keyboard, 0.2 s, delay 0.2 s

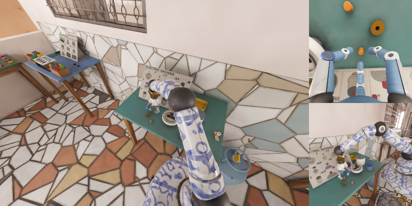R 8 670 521, 6 100 -1, -43 3 90, 42, tips 0 -29 146, 25 14 146, -25 14 146. Base. Camera 1527, 0 75 66, 100 0 0

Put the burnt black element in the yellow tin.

> d12 r40 s9 q5 x1
